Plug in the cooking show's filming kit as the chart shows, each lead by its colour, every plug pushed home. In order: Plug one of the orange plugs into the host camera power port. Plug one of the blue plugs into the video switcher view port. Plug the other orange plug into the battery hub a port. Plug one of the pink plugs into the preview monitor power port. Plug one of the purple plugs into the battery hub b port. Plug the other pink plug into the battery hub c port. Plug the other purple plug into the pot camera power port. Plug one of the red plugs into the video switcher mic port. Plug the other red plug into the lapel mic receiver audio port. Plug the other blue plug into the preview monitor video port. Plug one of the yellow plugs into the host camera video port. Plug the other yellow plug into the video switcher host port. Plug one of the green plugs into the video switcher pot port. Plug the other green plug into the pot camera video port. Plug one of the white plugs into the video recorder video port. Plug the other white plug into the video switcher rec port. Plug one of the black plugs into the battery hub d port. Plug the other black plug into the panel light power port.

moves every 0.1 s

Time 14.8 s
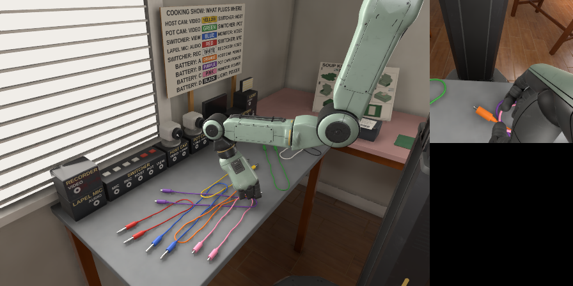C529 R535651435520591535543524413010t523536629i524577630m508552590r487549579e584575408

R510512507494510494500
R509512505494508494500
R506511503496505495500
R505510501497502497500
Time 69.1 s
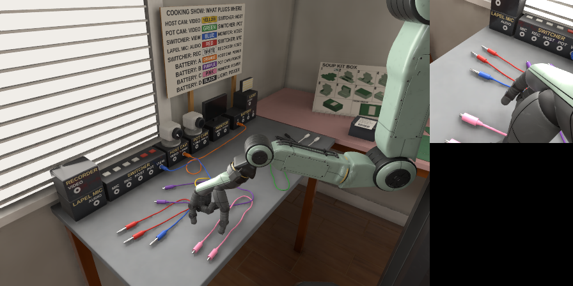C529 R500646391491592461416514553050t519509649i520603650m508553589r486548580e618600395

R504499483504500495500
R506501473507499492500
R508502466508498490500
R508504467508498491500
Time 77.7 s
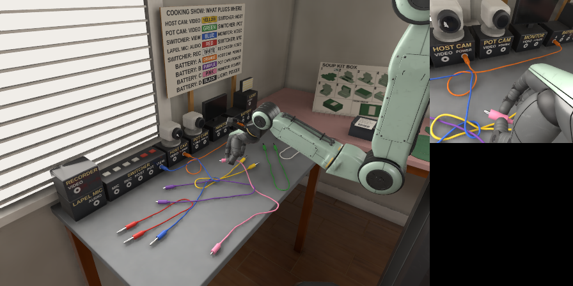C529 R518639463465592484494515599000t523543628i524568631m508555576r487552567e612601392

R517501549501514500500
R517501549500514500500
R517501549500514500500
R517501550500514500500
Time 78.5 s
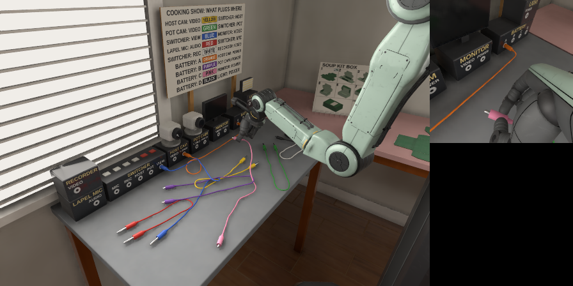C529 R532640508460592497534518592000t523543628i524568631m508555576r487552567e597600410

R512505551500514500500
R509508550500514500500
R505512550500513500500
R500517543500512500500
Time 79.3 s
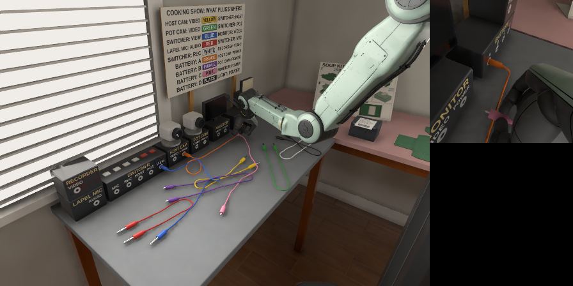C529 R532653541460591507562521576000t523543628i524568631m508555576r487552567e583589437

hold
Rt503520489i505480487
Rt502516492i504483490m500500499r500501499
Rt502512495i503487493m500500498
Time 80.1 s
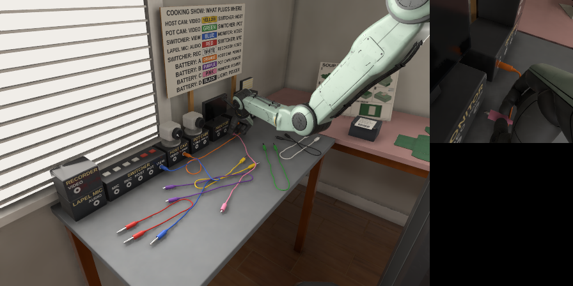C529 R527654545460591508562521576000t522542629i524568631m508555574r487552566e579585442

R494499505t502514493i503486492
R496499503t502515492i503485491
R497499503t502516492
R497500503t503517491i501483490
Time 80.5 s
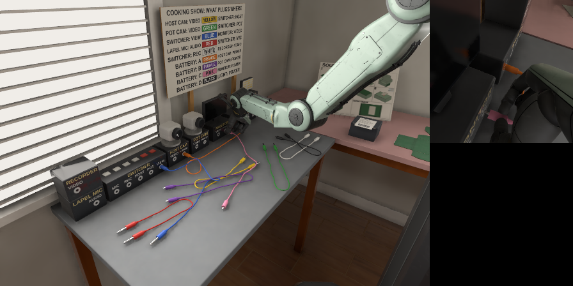C529 R525653547460591508562521576000t522543629i525568631m508555575r487552567e577583444

R498501502i503484490
Rt503519490i504482488
Rt503521488i503480486
Rt504523487i504478485
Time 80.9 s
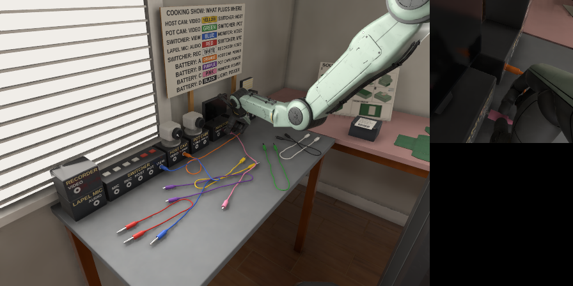C529 R525654548460591508562521576000t522543629i525568631m508555575r487552567e577583445

hold
R498499501
R496498503
R494498505
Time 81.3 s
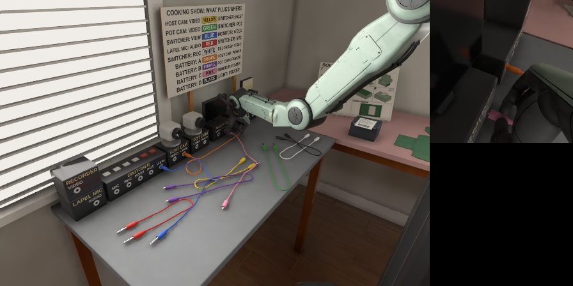C529 R525654548460591508562521576000t522543629i524568631m508555575r487552567e576583445

R493498506
R492497506
R491497507
R492497507
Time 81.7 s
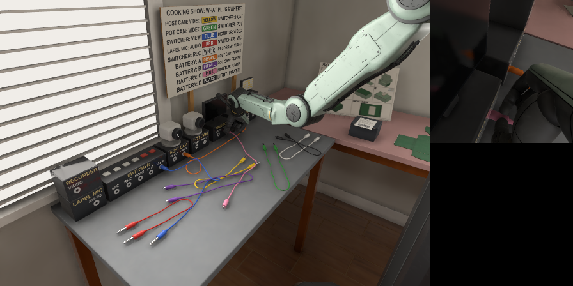C529 R523653549460591508562521576000t521543629i524568631m508555575r487552567e575581447

hold
R494498505
R496498503
R497499503
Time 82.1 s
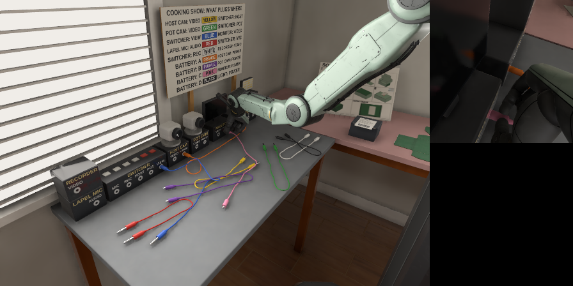C529 R523653549460591508562521576000t521543629i524568631m508555575r487552567e575581447

hold
hold
hold
R498500502t502512494i502488493
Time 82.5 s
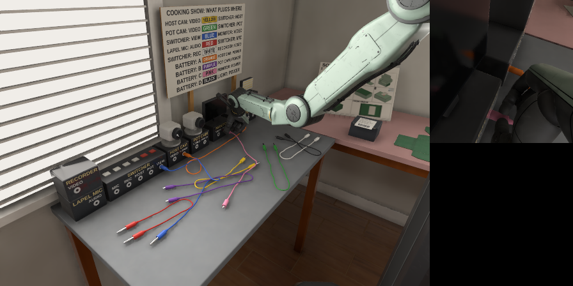C529 R523653549460591508562521576000t521543629i524568631m508555575r487552567e575581447

R499500501t500501500i500499500
Rt500499500i500501500
R500501500
R500501500t500499500i500501500
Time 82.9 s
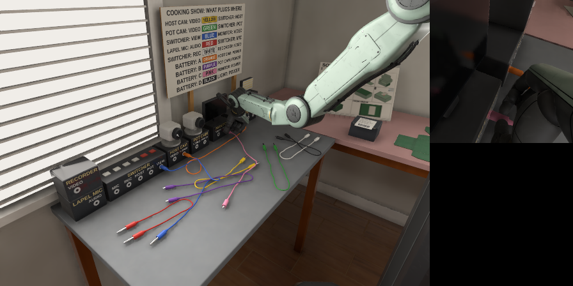C529 R523653549460591508562521576002t521541629i524569631m508555575r487552567e576582446

R500499500i500501500
R501493499t500495500i499505500m500500501r500500501
R503486497t501492499i499509499m500499506r500498506
R507479492501498500500t501494500i499507499m500497509r500497508
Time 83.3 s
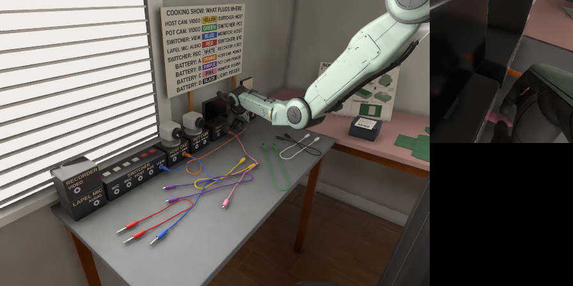C529 R524650548460591508562521576008t521537629i524574631m508554577r487551569e576583445

R510476484502495500500t501498500m500498509r500497508
R505482468502492500500t501501500m500500507r500499506
R497489454502489499500i500499500m500501505r500500504
R490495448502488499500m500500504r500500503
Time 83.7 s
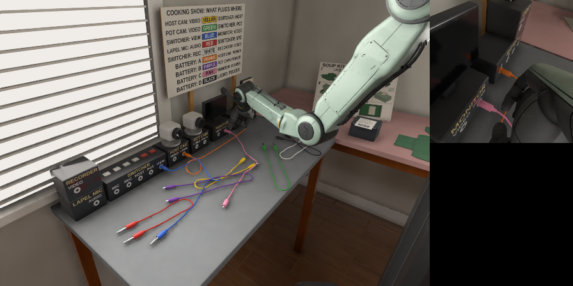C529 R526642535459591507553517583011t522535628i523578631m508553587r487548578e584591432

R485498448502487500500
R482500449502487501500
R481500449502487501500
R479500450502487501500
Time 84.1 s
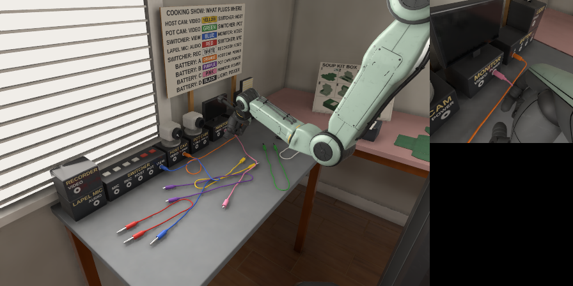C529 R519641512459591503536513592010t522535628i523577631m508552589r487548579e591598415

R478500450502487501500
R477501450502487501500
R477501450502487501500
R477501451502487502500
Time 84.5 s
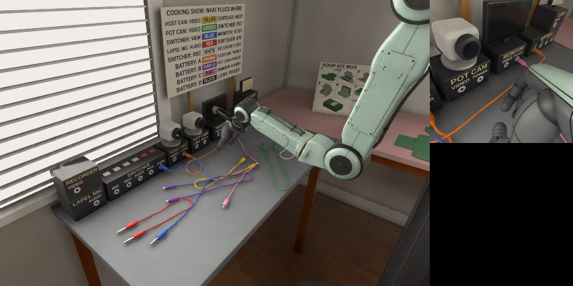C529 R509641490458591499518509598010t522535628i523577631m508552589r487548579e597600404

R477501451502487502500
R477501451502487502500
R476501451502487502500
R477502451501486502500
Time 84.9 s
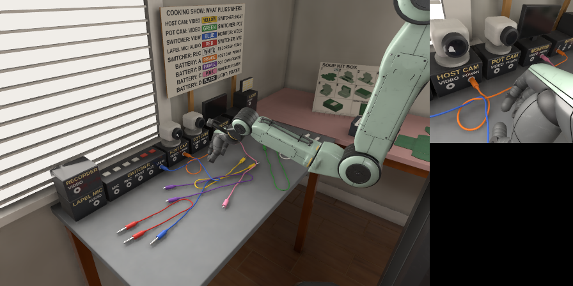C529 R499641468457590495499505600010t522535628i523577631m508552589r487548579e603601398

R478503450501486502500
R478504450501487503500
R478506451501487503500
R479508456501488502500
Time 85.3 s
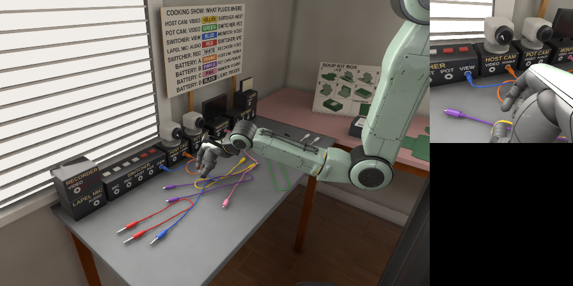C529 R490642446456589489479502598010t522535628i523577631m508552589r487548579e607601396

R481510464501490502500
R485510475500493502500
R489509486500495501500
R493505494
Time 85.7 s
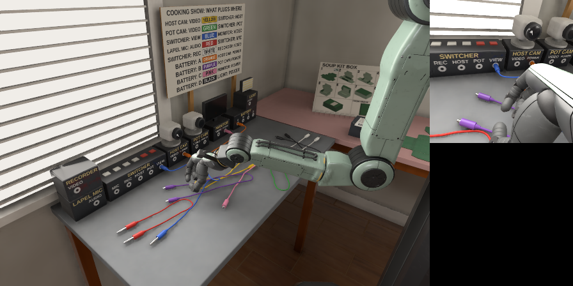C529 R483646434456588485468500595010t522535628i523577631m508552589r487548579e606601396

R498502498
hold
R500500500
R498501500
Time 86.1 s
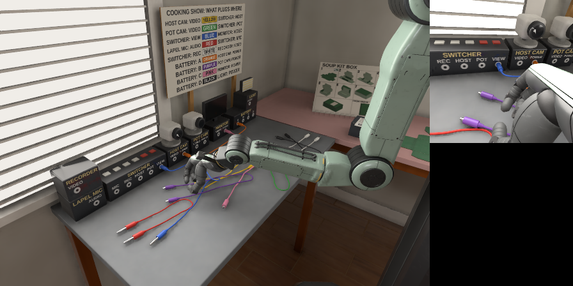C529 R483647434455588485468500595010t522535628i523577631m508552589r487548579e606601396

R491504497
R484509494
R478516492500499500500
R476520492
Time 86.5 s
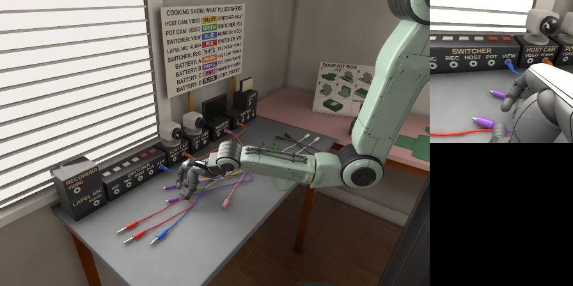C529 R475652431456588484467500594010t522535628i523577631m508552589r487548579e600601397

R483518494
R492515497
R496512498
R498509499
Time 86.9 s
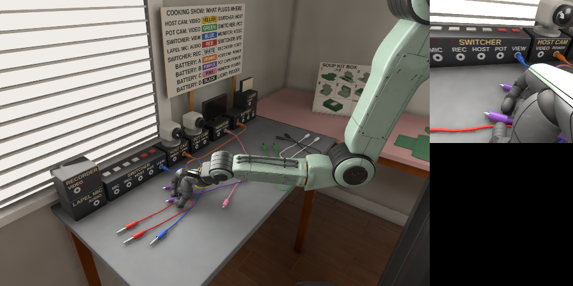C529 R471659429455588484467500594010t522535628i523577631m508552589r487548579e594600398

hold
R500501500
hold
Rt500500501
Rt500501501i500498500
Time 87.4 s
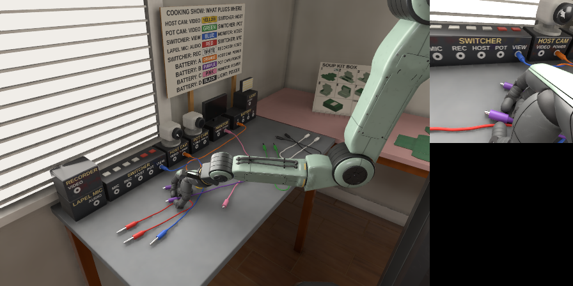C529 R471659429455588484467500594010t522535628i523577631m508552589r487548579e594600398

Rt500504500i501495500
R499501500t500504500
Ri501495500
R500501500t499502500i500495500
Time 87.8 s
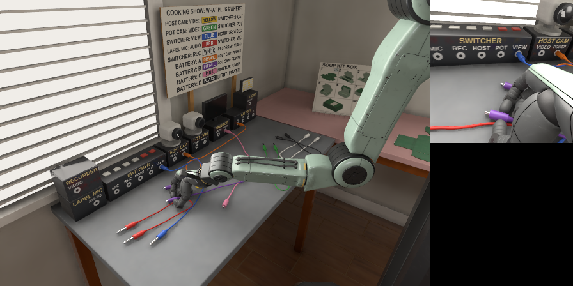C529 R470659429456588484467500594004t523539628i524571631m508552589r487548579e594600398

Rt499502500i500495500
Rt499502500i499501500
R500501500t499499500i500499499
Rt501508496i502491495m500500498r500500499
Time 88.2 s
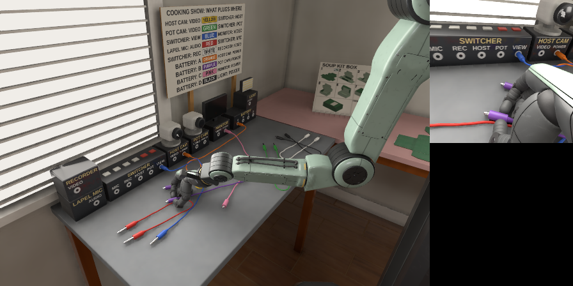C529 R470659429455588484467500594002t523540628i524570631m508552589r487548579e594600398

R500498500t502516492i504482491m500500496r500500496
R500494500t503522488i505479487
R500489500t502519491i503483491m500500496r500500496
R500486500t502515493i503487493m500500496r500500497
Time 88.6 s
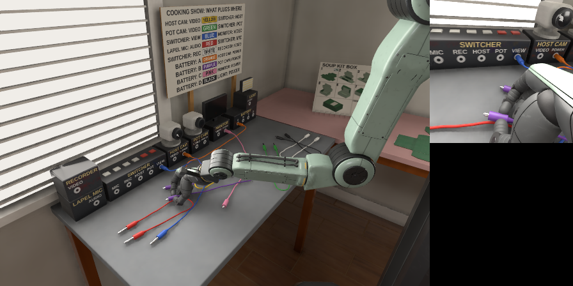C529 R471656429455588484467500594000t522541628i525566630m508552584r487548575e594600397

R500486500t502511496i502491496m500500496r500500497
R500489500t502511495i502490495m500500496r500501497
R500494500m500500496r500501497
R500498500m500500496r500501497
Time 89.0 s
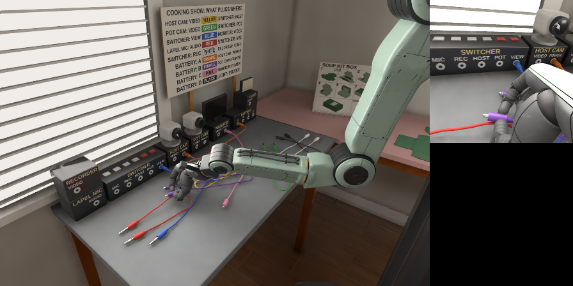C529 R471652429456588484467500594000t522540629i526566630m508552579r487549571e595600397

Rm500500497r500501497
Rm500501498
R500498501
R503492505499501500500m500502499r500502499
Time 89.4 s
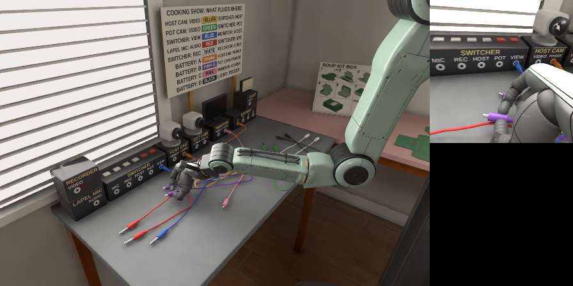C529 R471651430455588484467500594000t522540629i526566630m508553577r487550568e595600397

R507485511499503500500
R514481521499505500500
R520481531499507499500
R526485537498508499500t502513494i501489494
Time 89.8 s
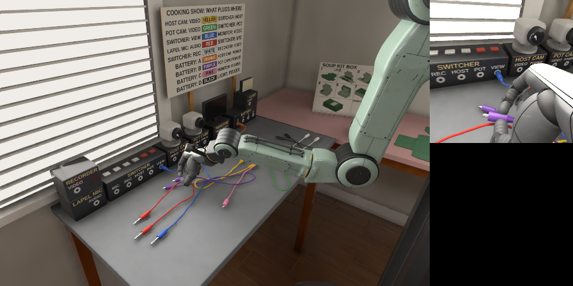C529 R478643441455588486475502597001t522540629i526566630m508554576r487552568e598601398

R531489541498509499500t502515493i501487493
R533493542499510499500t502513494i501489494m500500499r500500499
R533495541499510499500t502515493i502487493
R533497541499510499500t503517491i503485491
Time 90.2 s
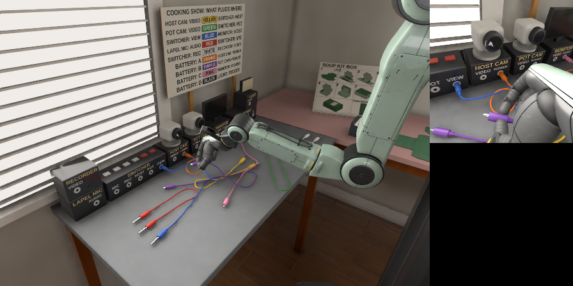C529 R492640459454588490490506599001t521541629i525566630m508554575r487552567e602601398

R534498541499510499500t503519490i504483490
R534498542499509499500t504521488i504481488
R534499542499509499500t504523487i504479487m500500501
R534499541498510499500i505479486
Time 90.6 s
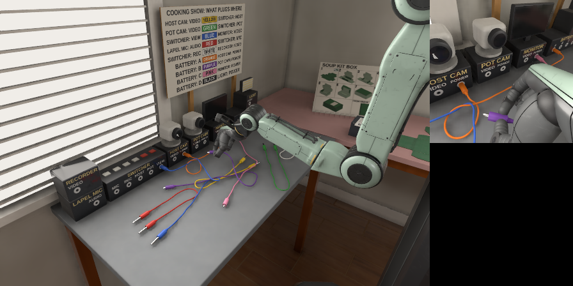C529 R508640478453588494503509600000t522541629i525566630m508554575r487552567e604601398

R534499540498510499500
R534499541499510499500
R534500542499510499500
R534501541499510499500
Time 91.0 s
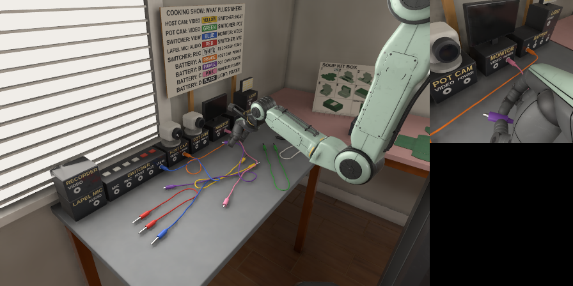C529 R523639497453588498518512598000t522541629i525566630m508554576r487552567e602601401

R534500542499510499500
R532500542499510499500
R531500543499510500500
R530500544499510500500
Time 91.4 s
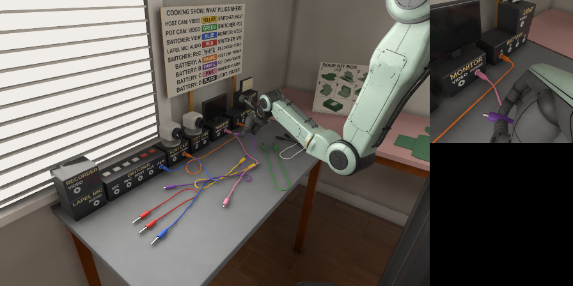C529 R537639517453588502532515594000t522541629i525566630m508554576r487552567e600600409

R529499545499510499500
R527500546499510499500
R525500547499510500500
R523499548499510500500
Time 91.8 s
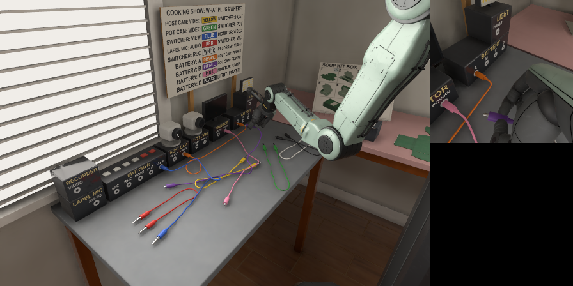C529 R549639537453588507545518587000t522541629i525566630m508554576r487552567e596597423

R521499549499509500500
R517499550499509500500
R513498550499509500500
R508498547499509500500
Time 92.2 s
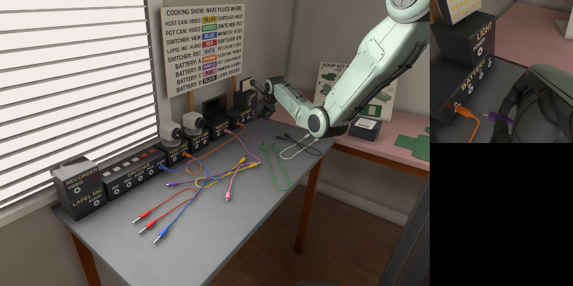C529 R556639560453588510556521580000t522541629i525566630m508554576r487552567e593589442

R504499541500508500500
R501499531500505500500
R499498520500503500500
R498498509
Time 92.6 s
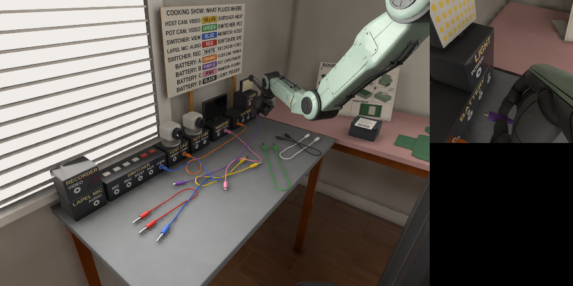C529 R557639572453587513561522576000t522541629i525566630m508554576r487552567e591580456

R499499502t503522488i504481487m500500499
R500500500501501499500t502518491i503484490
Rt502513494i503488493m500500498r499501499
Rt502511495i502490494
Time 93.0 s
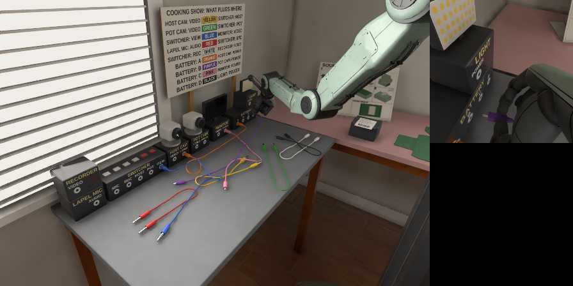C529 R557639572454588514562521575000t521541629i529566631m508554574r486552566e590579456

Rm500500499
Rm500500501r500499501
hold
hold
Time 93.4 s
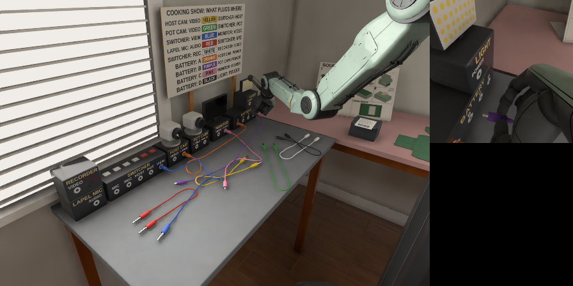C529 R557639572454588514562521575000t521541629i527566630m508554575r486552567e590579456

R500501499
R500505500e500505501
R499513500e500513501
R500520500e500519501
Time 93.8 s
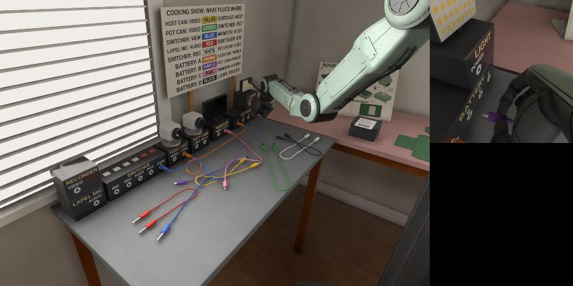C529 R557643572454588514562521575000t521541629i527566630m508554575r486552567e590582456

R500524500e500520501
R500524500e500519501
R500520500e500519501
R500513500e500520500
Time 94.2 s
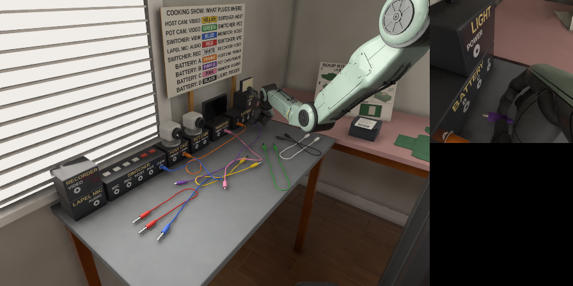C529 R557653572454588514562521575000t521541629i527566630m508554575r486552567e590591456

Rt504512495e500513500
hold
hold
R500501499
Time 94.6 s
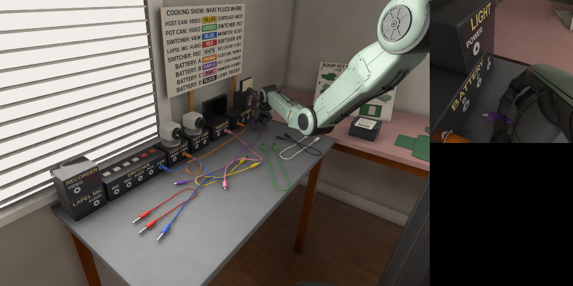C529 R557653572454588514562521575001t522541629i527566631m508554575r486552567e590594456

hold
R499500501499500500500
R496500504497503498500
R492500507496506496500
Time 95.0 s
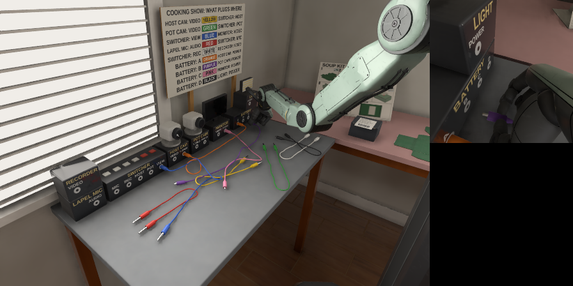C529 R556654573456589513565522573001t522541629i527566631m508554575r486552567e589592458

R490499509496507495500t503513494i500489494
R490499508496506496500t503515492i500487492
R492499506498503498500t504518491i501485491
R495499505500501499500t503517491
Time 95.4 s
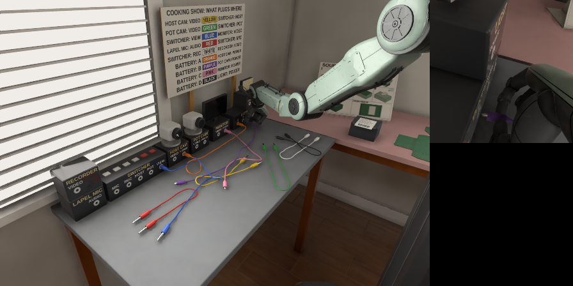C529 R552654577461591512571522567000t522541629i528566631m508554575r486552567e583584465

R496499503t503514492i498487492
R496499502t503511494i500490494
R497500502i501490494
R497499503
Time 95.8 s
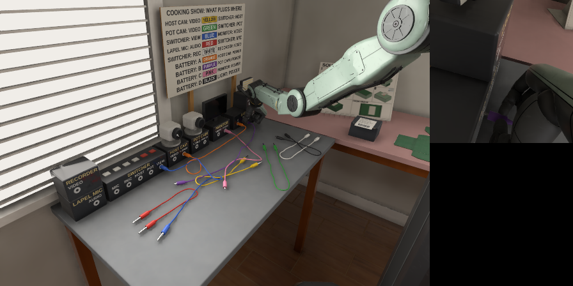C529 R550654578461591512571521567001t522541629i525566631m508554575r486552567e582582467

Rt503513494i502489494
Rt503515493i502487493
Rt504518491i503485491
Rt504520489i504483489
Rt505522488i505481487
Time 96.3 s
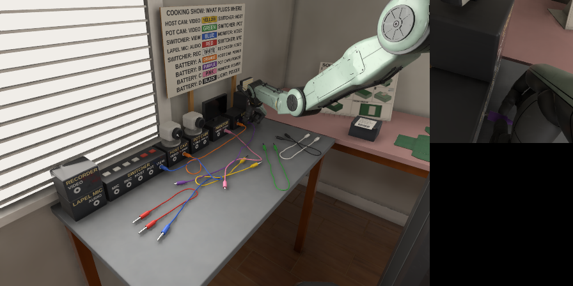C529 R550654578461591512571521567000t522541629i525566631m508554575r486552567e582582467

Rt505524487i505479486
R498499503
R496499505
R494498506
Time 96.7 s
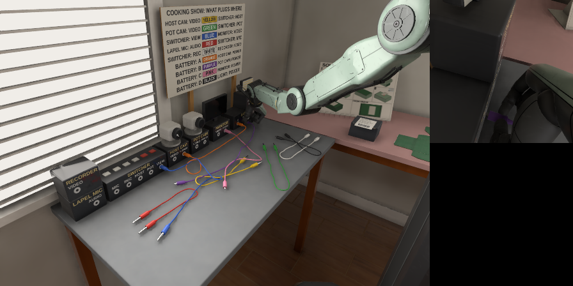C529 R550654578461591512571521567000t522541629i525566631m508554575r486552567e581580468

R493498506
R492498507
R492498507
hold
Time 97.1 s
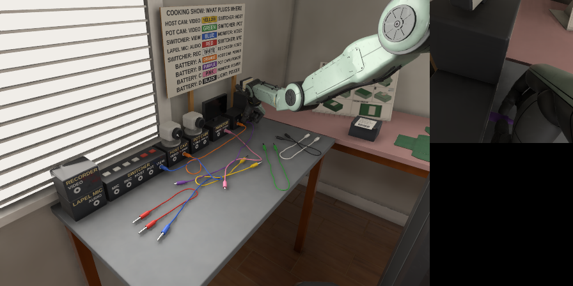C529 R549653579462592512571521567000t520541629i525566631m508554575r486552567e580578470

hold
R496499503
R498499502
hold
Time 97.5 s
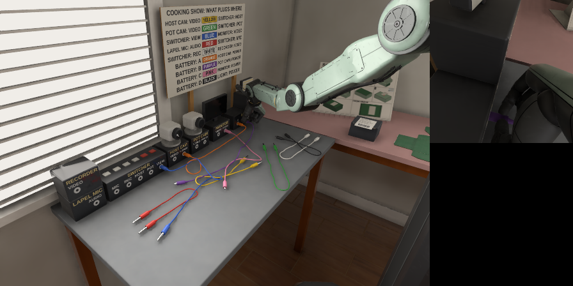C529 R549653579461591512571521567000t521541629i525566631m508554575r486552567e580579470

hold
R498500501t505517491i504484490
R499501500t501505498i501495498
Rt500499500i500500501
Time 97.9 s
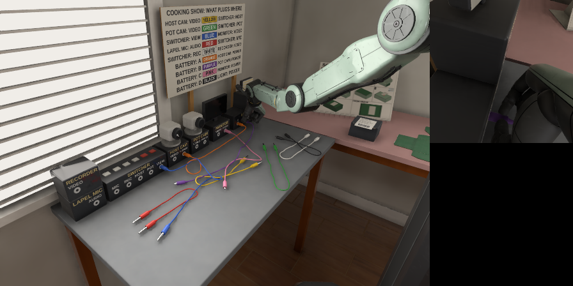C529 R549653579461591512571521567000t521541629i525567631m508554575r486552567e580579469

R499501500i500501500
R499501499t500499500
R499500499i500501499
R500495499t500497500i499503500
R502489498500499500500t501492500i499509499m500499505r500498504
